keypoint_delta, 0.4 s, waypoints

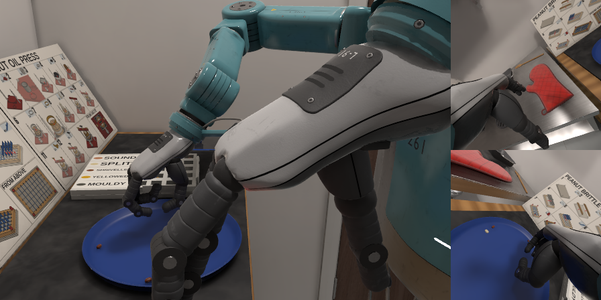R -110 332 582, -1 100 -5, -91 -3 -42, 7, tips 18 32 106, 18 63 108, 7 44 74. L 32 154 189, 0 100 0, 98 0 21, 96, tips 15 12 123, 21 -106 124, 4 -106 125. Base. Camera 391, 0 35 94, 100 0 0

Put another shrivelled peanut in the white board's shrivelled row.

R508517402496501496482499525t500500500i500500500m500500500 L500501499500499501500500501 B500500500
